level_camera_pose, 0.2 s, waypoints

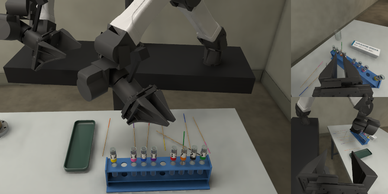R -215 357 732, 85 39 -35, -36 -4 -93, 75. L 53 386 455, 64 46 -62, -70 1 -71, 18. Camera 537, 1 58 81, 100 -1 0
R446589433585539465464496407075 L513597364564546438430501429018

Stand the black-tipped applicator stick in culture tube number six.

L513596364564546438430501429018
